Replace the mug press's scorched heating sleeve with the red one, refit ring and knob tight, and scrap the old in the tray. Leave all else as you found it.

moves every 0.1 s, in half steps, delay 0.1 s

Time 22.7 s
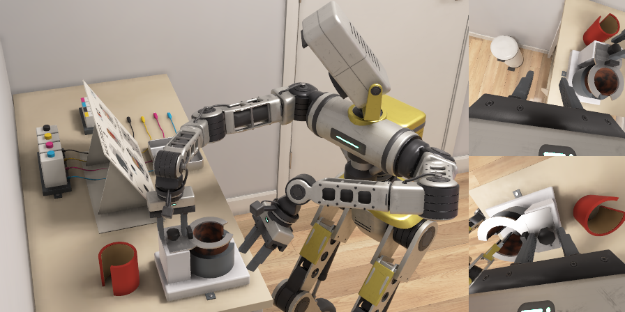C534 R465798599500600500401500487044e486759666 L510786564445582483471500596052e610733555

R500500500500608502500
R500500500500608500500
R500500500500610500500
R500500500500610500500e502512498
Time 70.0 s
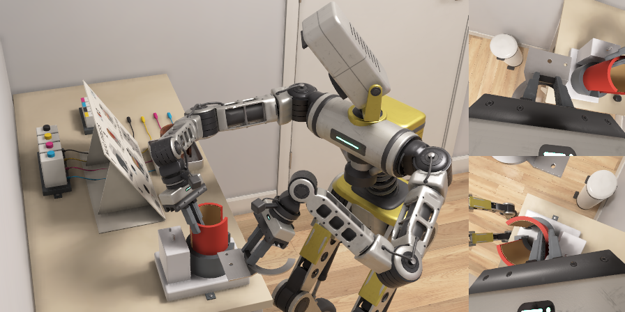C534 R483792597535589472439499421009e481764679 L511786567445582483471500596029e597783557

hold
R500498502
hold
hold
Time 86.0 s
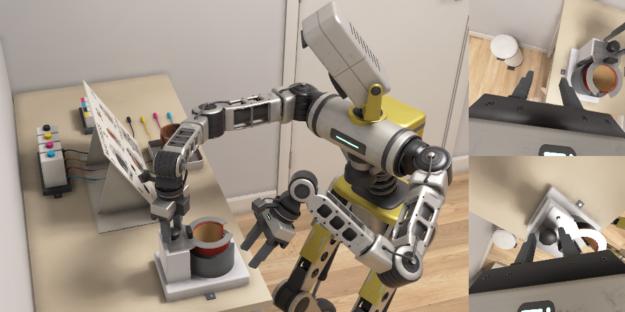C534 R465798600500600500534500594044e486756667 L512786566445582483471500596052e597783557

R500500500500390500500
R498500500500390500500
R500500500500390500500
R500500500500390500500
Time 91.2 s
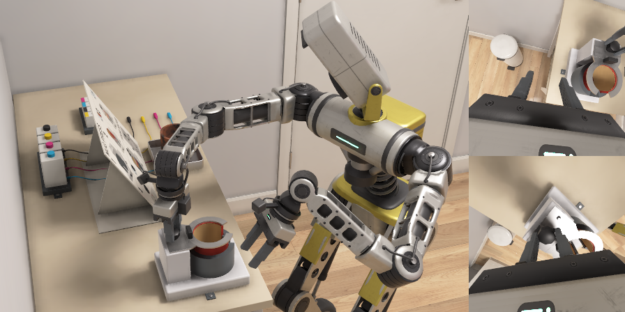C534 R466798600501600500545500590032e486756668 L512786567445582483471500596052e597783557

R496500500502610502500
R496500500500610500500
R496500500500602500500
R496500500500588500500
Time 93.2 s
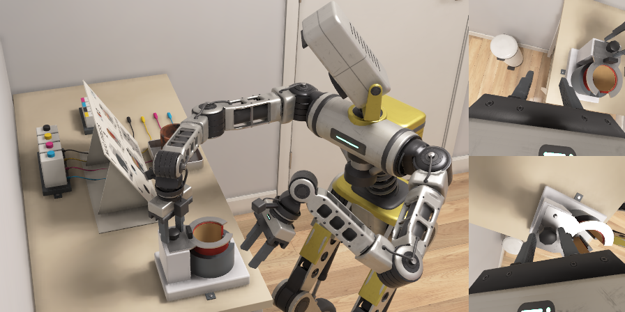C534 R465798599500600500551500586044e486756667 L512786566445582483471500596052e597783557

R500500500500390500500
R500500500500390500500
R500500500500390500500
R500500500500390500500
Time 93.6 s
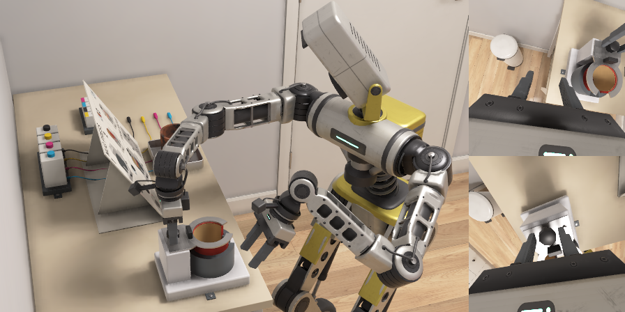C534 R465798599500600500473500596044e486756667 L512786566445582483471500596052e597783557

R500500500500390500500
R500500500500390500500
R500500500498390500500
R500500500498390500500
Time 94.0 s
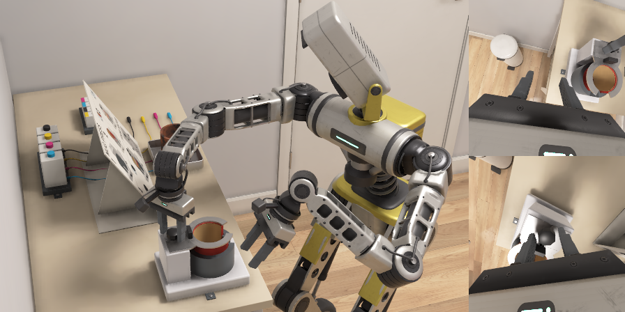C534 R465799599500600500412500547044e486755667 L512786566445582483471500596052e597783557

R500500500500392500500
R500500500500392500500
R500500500500390500500
R500500500500390500500
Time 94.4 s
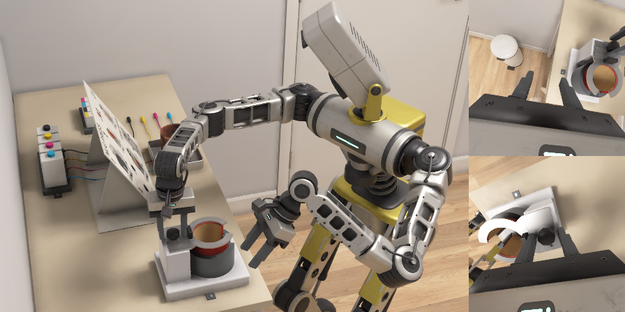C534 R465799599500600500405500469044e486755668 L512786566445582483471500596052e597783557

R500500500500390500500
R500500500500390500500
R500500500500390500500
R500500500500390500500
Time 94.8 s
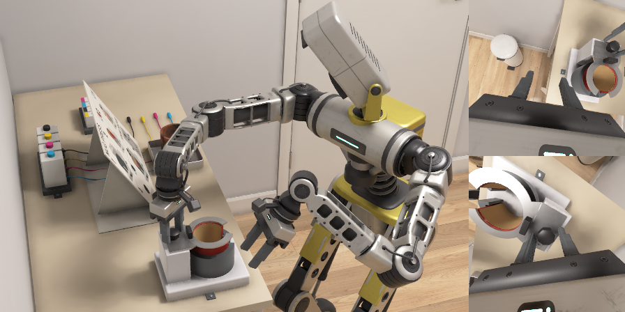C534 R465799599500600500457500410044e486755668 L512786566445582483471500596052e597783557

R500500500500390500500
R500500500500390500500
R500500500500396500500
R500500500502404500500
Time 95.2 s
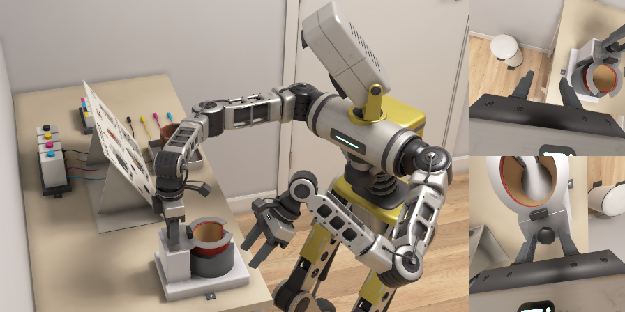C534 R465799599500600500535500406044e486755668 L512786566445582483471500596052e597783557

R500500500502430500500
R500500500500466500500
hold
hold
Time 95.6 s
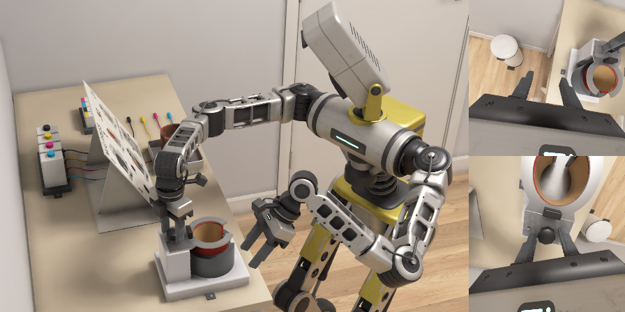C534 R465799599500600500570500428044e486755668 L512786566445582483471500596052e597783557

R500500500500500500500
R500500500500500500460
R500500500500500500460
R500500500500500500460
R500500500500500500490
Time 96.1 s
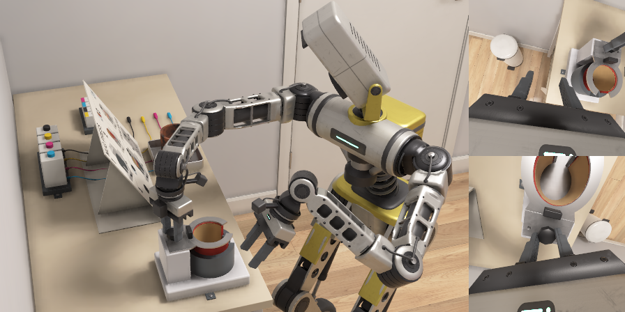C534 R465799599500600500570500428033e486755668 L512786566445582483471500596052e597783557

R500500500500520500490
R500500500500554500490
R500500500500584500500
R500500500500600500500
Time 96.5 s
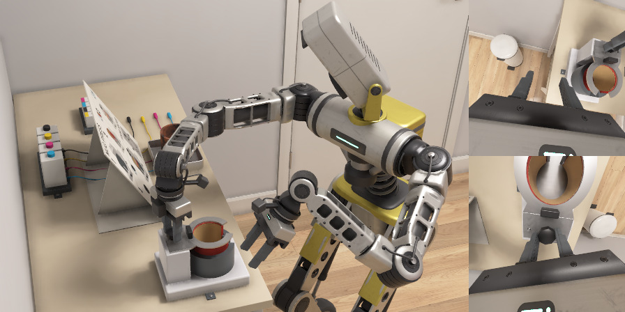C534 R465799600500600500556500417032e486755668 L512786566445582483471500596052e597783557

R500500500500606500500
R500500498500608500500
R500500498500610500500
R500500498500610500500
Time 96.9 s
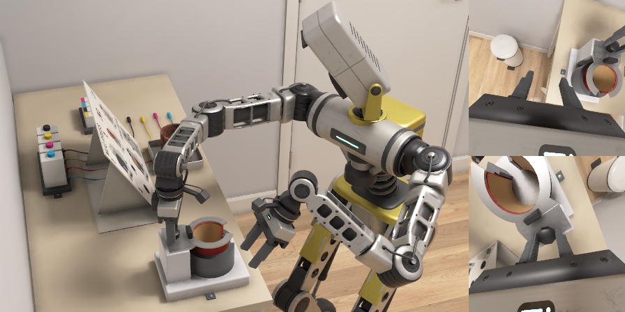C534 R465799600500600500483500401032e486755668 L512786567445582483471500596052e597783557

R500500498500610500500
R500500496500610500500
R500500496500610500500
R500500496500610500500
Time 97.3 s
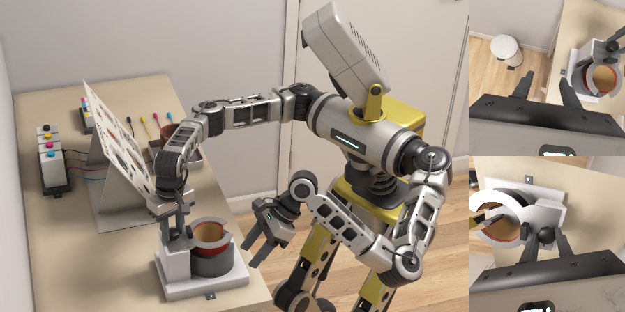C534 R465799600500600500417500444032e486755668 L512786567445582483471500596052e597783557

R500500496500610500500
R498500496500610500500
R498500496500610500500
R498500496500610502500
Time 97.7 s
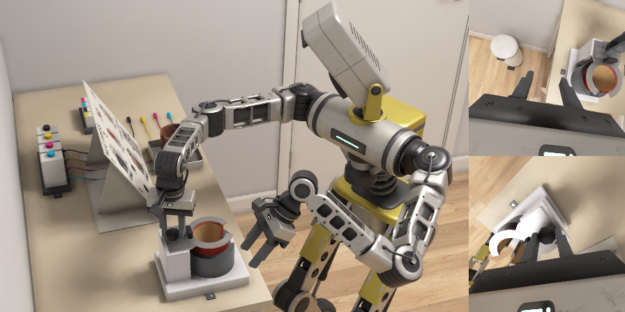C534 R466799600500600500402500521032e486756668 L512786567445582483471500596052e597783557

R498500496500610502500
R496500496500612502500
R496500496500612502500
R496500496500610502500
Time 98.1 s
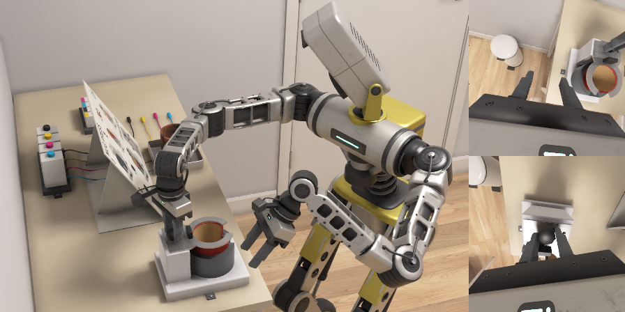C534 R466799600501600500448500585032e486756668 L512786567445582483471500596052e597783557

R496500496500610502500
R496500498500610502500
R496500498502610502500
R496500498502610502500
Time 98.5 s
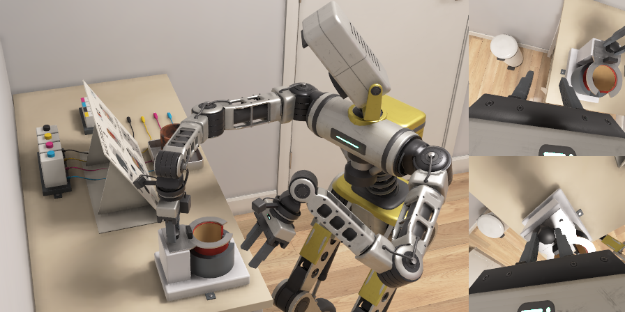C534 R466799600501600500526500597032e486756668 L512786567445582483471500596052e597783557

R496500498502610502500
R496500500500610500500
R496500500500606500500
R496500500500598500500
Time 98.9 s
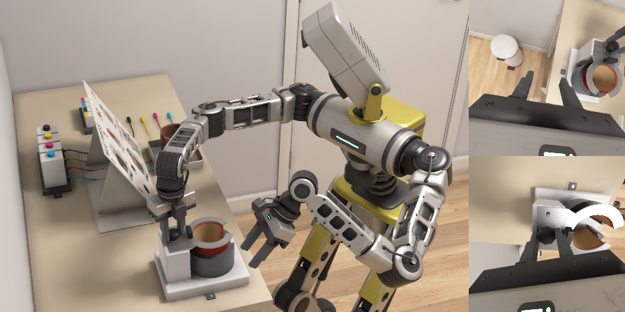C534 R466799599500600500587500549032e486756668 L512786566445582483471500596052e597783557

R498500500500572500500
R498500500500536500500
hold
hold
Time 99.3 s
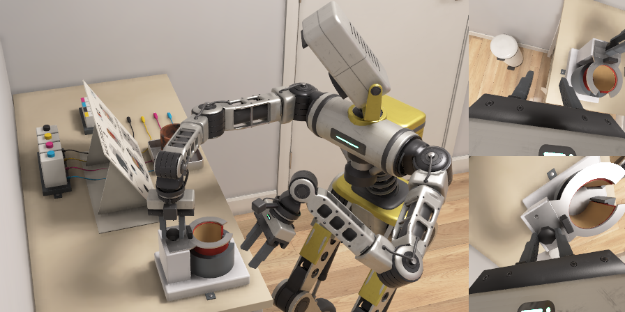C534 R466799599500600500600500499032e486756668 L512786566445582483471500596052e597783557

R498500500500500500512
hold
hold
hold
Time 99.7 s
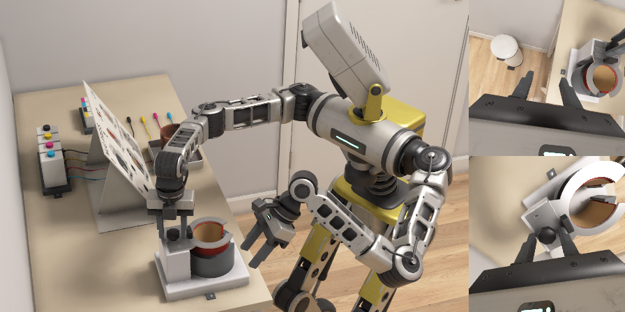C534 R465799599500600500600500498044e486756668 L512786566445582483471500596052e597783557

R502500500500492500500
R500500500500462500500
R500500500500430500500
R500500500500408500500
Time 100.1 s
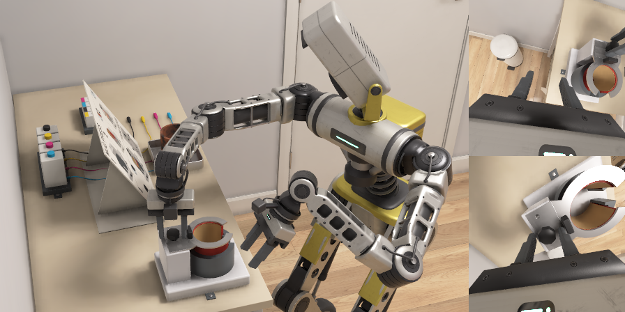C534 R465799599500600500600500510044e486756668 L512786566445582483471500596052e597783557

R500500500500396500500
R500500500500390500500
R500500500500390500500
R500500500500390500500
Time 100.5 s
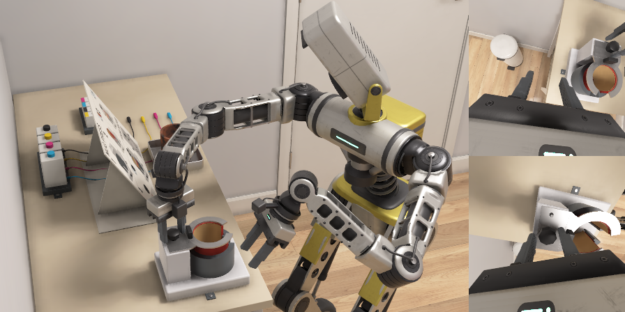C534 R465799599500600500567500574044e486756668 L512786566445582483471500596052e597783557

R500500500500390500500
R500500500500390500500
R500500500500390500500
R500500500500390500500
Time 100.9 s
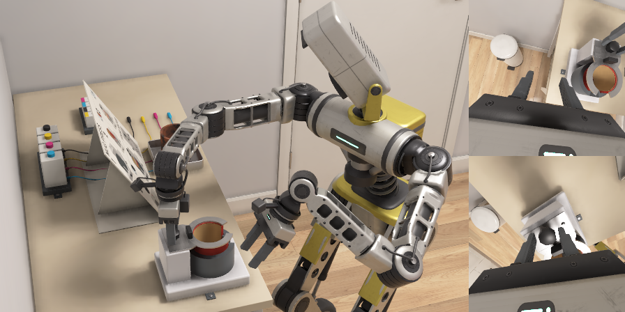C534 R465799599500600500493500600044e486756667 L512786566445582483471500596052e597783557

R500500500500390500500
R500500500500390500500
R500500500500390500500
R500500500498390500500
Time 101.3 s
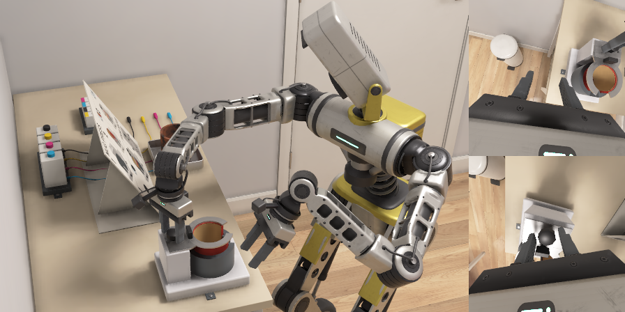C534 R465799600500600501423500564044e486756667 L512786566445582483471500596052e597783557

R500500500498392500500
R500500500500392500500
R500500500500390500500
R500498500500390500500
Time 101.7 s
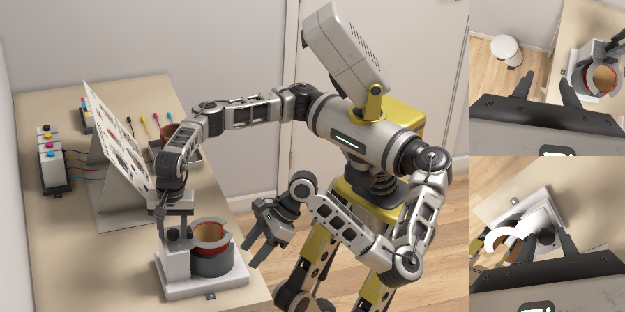C534 R465799600500600500401500489044e486756668 L512786567445582483471500596052e597783557

R500500500500390500500
R500500500500390500500
R500500500500390500500
R498500500500390500500
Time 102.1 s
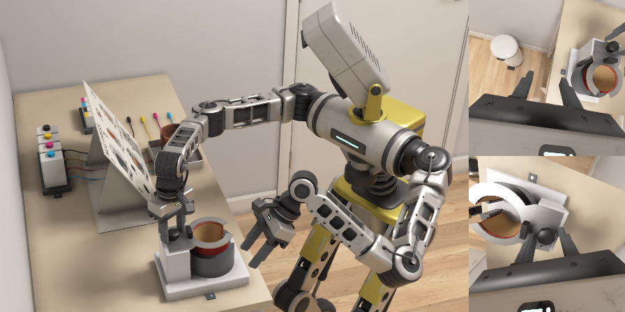C534 R465799599500600500440500420044e486755668 L512786566445582483471500596052e597783557

R500500500500390500500
R500500500500390500500
R500500500502392500500
R500500500502400500500
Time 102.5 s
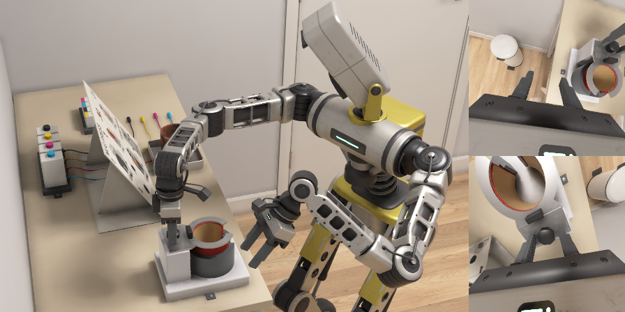C534 R465799599500600500516500401044e486755668 L512786566445582483471500596052e597783557

R500500500500414500500
R500500500500448500500
R500500500500480500500
hold
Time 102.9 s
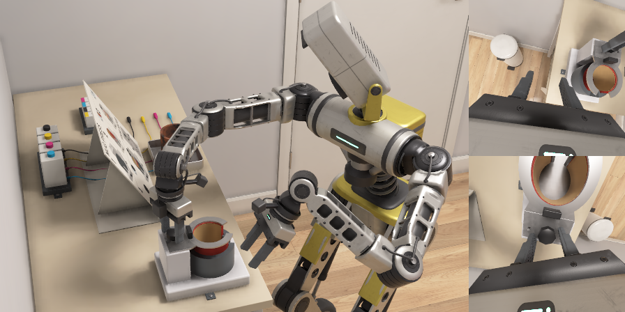C534 R465799600500600500569500427044e486755668 L512786567445582483471500596052e597783557

hold
R500500500500500500460
R500500500500500500460
R500500500500500500467
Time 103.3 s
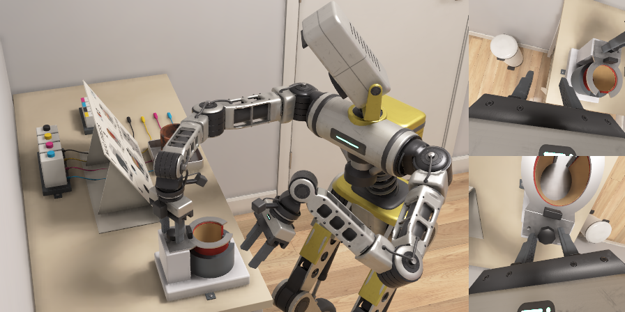C534 R465799599500600500570500429033e486755668 L512786566445582483471500596052e597783557

hold
R500500500500506500500
R500500500500536500500
R500500500500570500500
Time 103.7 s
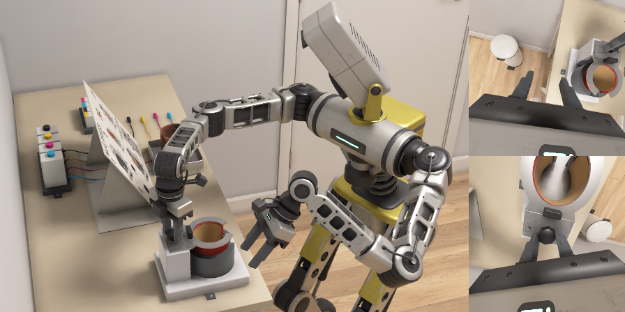C534 R465799599500600500567500426032e486755668 L512786566445582483471500596052e597783557

R500500500500594500500
R500500500500606500500
R500500500500610500500
R500500498500610500500
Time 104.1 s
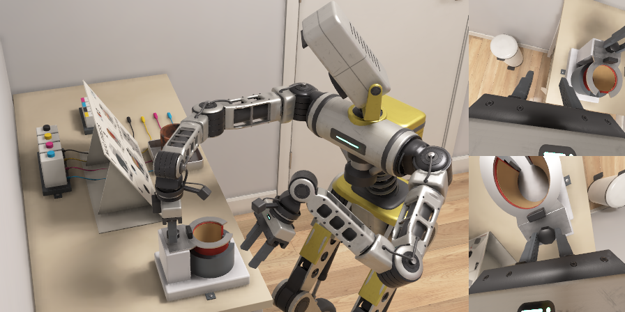C534 R465799600500600500503500400032e486755668 L512786567445582483471500596052e597783557

R500500498500610500500
R500500498500610502500
R500500498500610502500
R500500496500610500500
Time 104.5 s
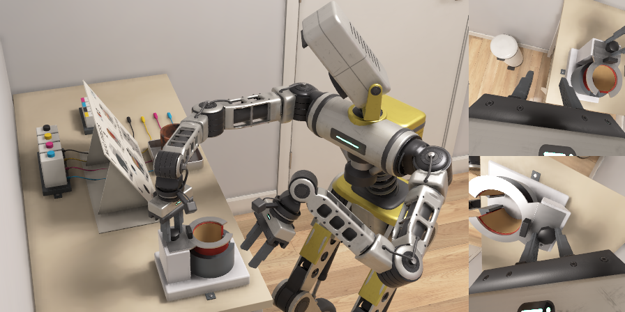C534 R465799600500600500430500429032e486755668 L512786567445582483471500596052e597783557

R500500496500610500500
R500500496500610500500
R498500496500610500500
R498500496498610502500
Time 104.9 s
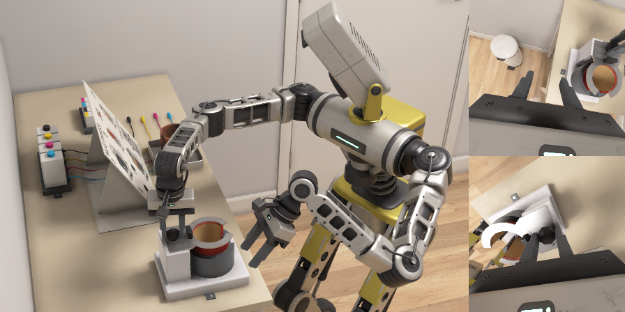C534 R466799600500600501400500501032e486756668 L512786567445582483471500596052e597783557

R498500496498610502500
R498500496500610502500
R496500496500610502500
R496500496500610502500
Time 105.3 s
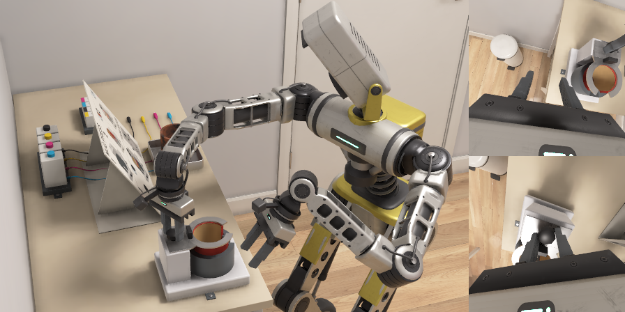C534 R466799600501600500432500573032e486756668 L512786567445582483471500596052e597783557

R496500496500610502500
R496500496500610502500
R496500498500610502500
R496500498500610502500
